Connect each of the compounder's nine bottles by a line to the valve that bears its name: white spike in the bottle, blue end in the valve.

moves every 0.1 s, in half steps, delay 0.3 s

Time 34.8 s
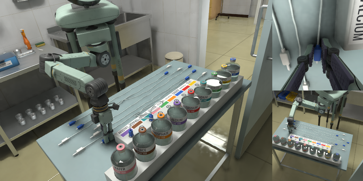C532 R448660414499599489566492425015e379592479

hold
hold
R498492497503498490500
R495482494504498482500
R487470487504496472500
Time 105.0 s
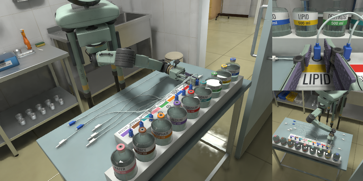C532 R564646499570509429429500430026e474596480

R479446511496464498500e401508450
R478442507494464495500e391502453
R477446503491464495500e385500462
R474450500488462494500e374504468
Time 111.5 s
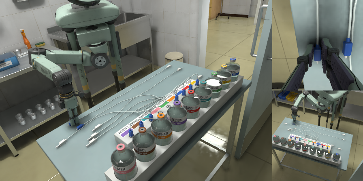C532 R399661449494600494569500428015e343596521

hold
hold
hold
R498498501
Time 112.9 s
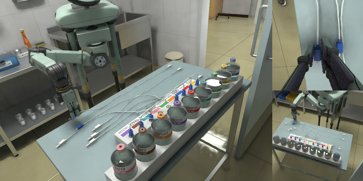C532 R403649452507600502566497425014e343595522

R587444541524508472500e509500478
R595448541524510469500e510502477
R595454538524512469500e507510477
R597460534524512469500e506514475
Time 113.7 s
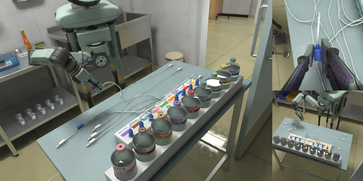C532 R439625468548583528553498415014e347595514

R592478515518518468500e504524482
R593480512517520469500e504526482
R590482506517520469500
R590486502517522469500
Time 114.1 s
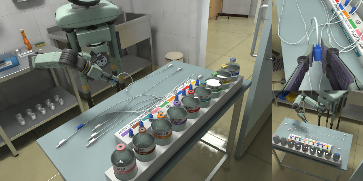C532 R459619473568566533543500410014e349599508

R586488497515524471500
R584490494514524472500
R583494489514524472500
R579496485512526473500e516514475
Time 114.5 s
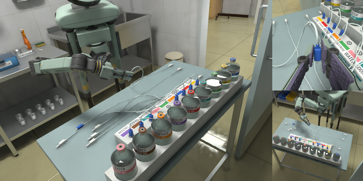C532 R478615474584546528530504405014e350605503

R577498479510528474500
R576500474509532475500
R574504471504532476500
R572508465503534478500
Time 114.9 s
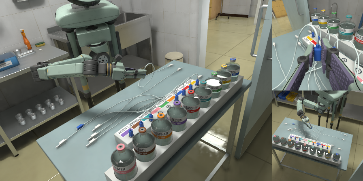C532 R497613471596524514512510401014e355610495

R565514460503536480500
R557520459499536486500
R551524455495538491500
R540532457492538496500
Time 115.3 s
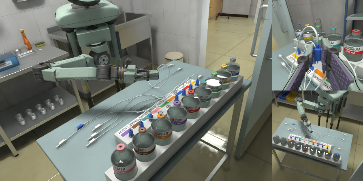C532 R511614465599509495494513401014e360608490

R529542460490540500500e576440467
R517554467489538506500e567476466
R506564475490536510500e559504465
R497572490493532513500e553514467
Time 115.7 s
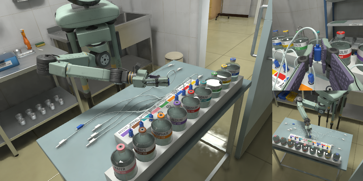C532 R521620456595503469469510406014e374594482

R490574500496528511500e550516469
R489560506499520508500e537518476
R492544506499512506500e525518483
R495524504501506502500
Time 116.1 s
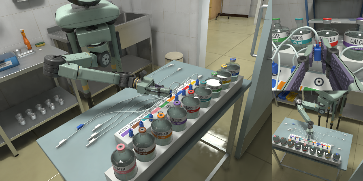C532 R522633452584506447446502416014e386594475

hold
hold
hold
R500502500
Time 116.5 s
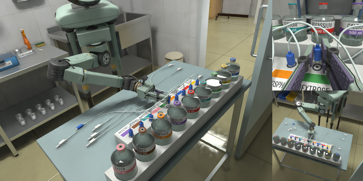C532 R520641453580508440440501420014e392597471

R500506500500500503500
R501510502
R501512502
R500512500
R500512500
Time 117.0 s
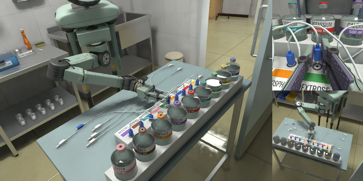C532 R520642453579509440440500420014e392597471

R500512500
R500510500
R500512500
R500516500
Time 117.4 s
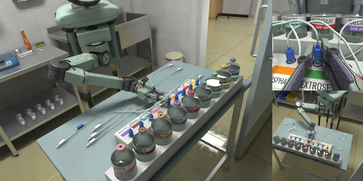C532 R520644453579509440440500420014e392599470

R500518500
R500520500
R500522500
R500526500
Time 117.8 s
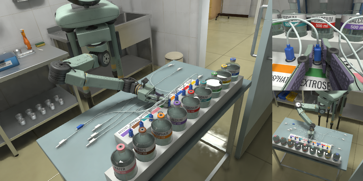C532 R520645453579508440440499420014e393601470

R500530500
R500528500
R500530500
R502502499500500500500
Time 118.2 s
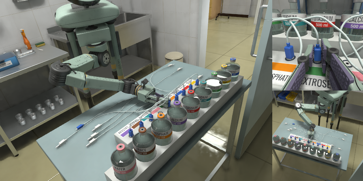C532 R520646453579506440440499420014e393604469

hold
hold
hold
hold
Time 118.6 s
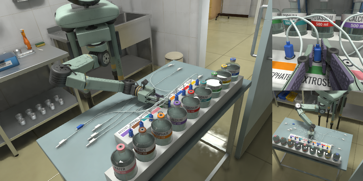C532 R520647453580505440440499420014e393605469

hold
R502498499
R502496499
R502494499
R502494499500500500500
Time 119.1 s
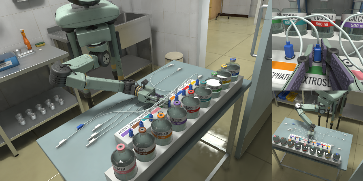C532 R520647453580506440440499420014e393604469

hold
hold
R500500500500500500500
hold
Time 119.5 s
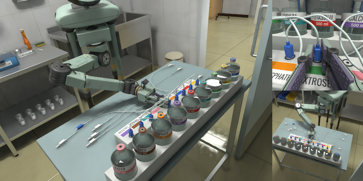C532 R520647453579507440440499420014e393603469

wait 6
R500500500500500500512
hold
hold
hold
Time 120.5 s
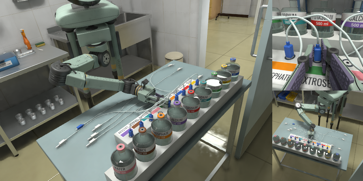C532 R520647453579507440440499420014e393603469

hold
R494498505499500498500
R483496513
R478490517497496500500
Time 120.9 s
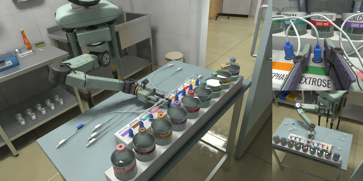C532 R520647453579507440440499420026e393603469

R477480516495488504500
R474470515493480508500
R468462517487472510500
R463460518483470513500e418466564
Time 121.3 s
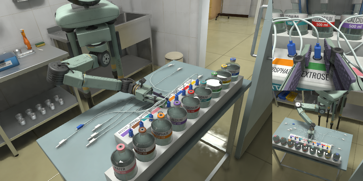C532 R517645455581506441441498419026e389602471

R461462518479470516500e413490567
R460466513479472516500
R456468509479474519500
R452472507481476522500
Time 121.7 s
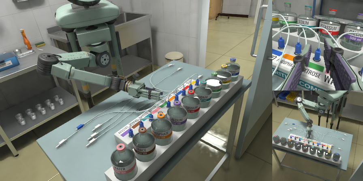C532 R510637459590509457458485410026e375593481

R451478508483478523500
R447482503484478528500
R446486499485480529500
R442492497486484531500
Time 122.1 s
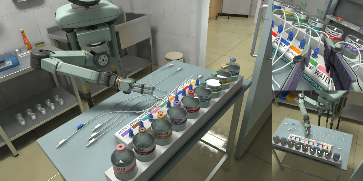C532 R500631461594517472479467408026e361591495

R439496496489486531500
R436498496491486535500
R435500492491486535500
R434504490492488536500
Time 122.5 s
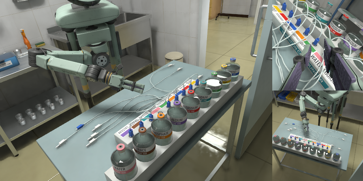C532 R488628461592535481499454411026e351593507

R433508489492488536500
R433510489495488536500e501482514
R429512484495488536500e502488506
R428514482497490538500e502496499
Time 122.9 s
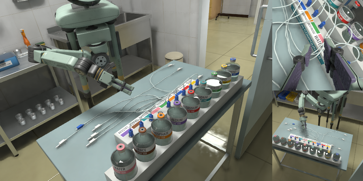C532 R472629459579559487522451416026e348589516

R428516482498490537500e504500492
R427518481498490537500e503504490
R423520479498490537500e503506488
R424524480498490537500e505508484
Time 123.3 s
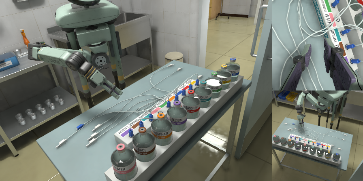C532 R456632455562578490541457419026e348588517

R423526479499488538500e507504482
R423526476499488538500e511494484
R420528475501488537500e508502481
R422532474501488537500e507506480
